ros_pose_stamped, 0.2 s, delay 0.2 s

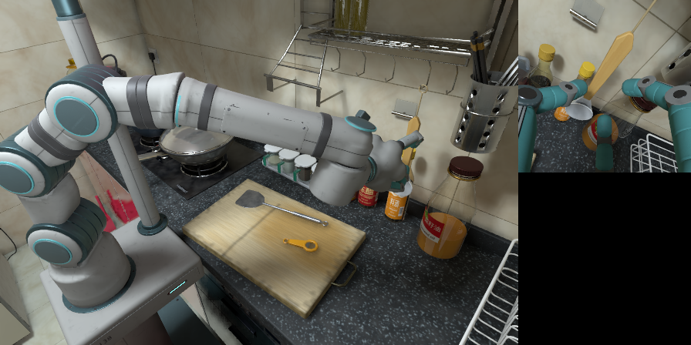R 429 652 1119, 0 96 -29, 100 0 -1, 52, tips 0 -36 179, 31 18 179, -31 18 179. Camera 673 1 1538, -62 53 -58, 69 72 -8
pose: {position: {x: 0.4290, y: 0.6524, z: 1.1193}, orientation: {x: -0.570, y: -0.567, z: -0.419, w: 0.422}}
gripper: {position: 0.0522}
thumb: {thumb_x: 0.0000, thumb_y: -0.0355, thumb_z: 0.1791}
index: {index_x: 0.0314, index_y: 0.0177, index_z: 0.1788}
middle: {middle_x: -0.0314, middle_y: 0.0178, middle_z: 0.1787}

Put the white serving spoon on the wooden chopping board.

pose: {position: {x: 0.4286, y: 0.7033, z: 1.1122}, orientation: {x: -0.570, y: -0.567, z: -0.419, w: 0.422}}
gripper: {position: 0.0444}
thumb: {thumb_x: 0.0000, thumb_y: -0.0295, thumb_z: 0.1791}
index: {index_x: 0.0274, index_y: 0.0157, index_z: 0.1788}
middle: {middle_x: -0.0274, middle_y: 0.0158, middle_z: 0.1787}
